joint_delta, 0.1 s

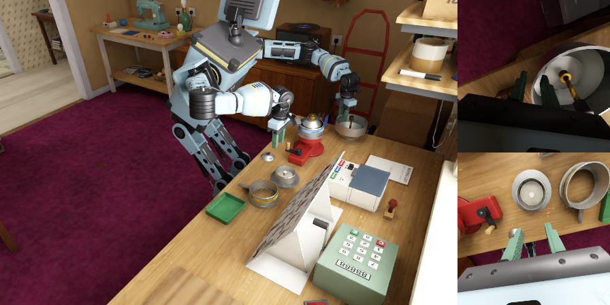R joints 141 60 -113 116 99 -83 62, 455 -303 935, -1 -1 -100, -17 -99 1, 40. L joints 116 26 -101 63 94 -78 84, 637 209 829, 0 0 -100, 73 -69 0, 26. Torso joints 384. Base. Camera 790 -1383 1687, -38 72 -58, 90 44 -3

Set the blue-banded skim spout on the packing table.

R497414526476528506417500 L501500500501500500500500 B500500500
